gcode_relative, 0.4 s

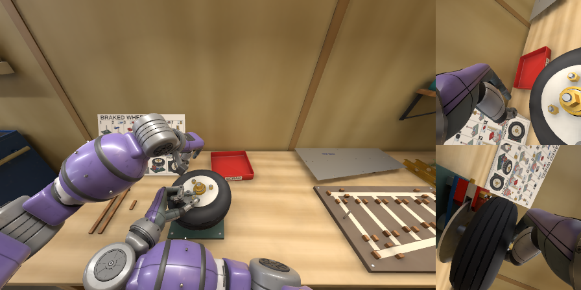R 432 74 989, 51 -83 -24, 86 52 5, 3, tips 16 33 124, 16 57 126, 7 45 63, -10 43 56. L 556 95 1032, 33 23 -92, -76 65 -11, 9, tips 15 -29 124, 15 -64 125, 6 -43 74, -10 -40 66. Base. Head 0 34. Camera 165 0 1358, 83 0 -56, 0 -100 0

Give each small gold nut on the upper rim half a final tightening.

T1 G91 G1 X-0.9 Y2.0 Z1.0 A0.0 B0.0 C0.0 S10.4
T1 M100 (thumb) -0.3 -5.5 -0.6
T1 M100 (index) -1.4 7.3 -0.6
T1 M100 (middle) 0.0 0.5 3.1
T1 M100 (ring) 0.0 -1.1 3.5
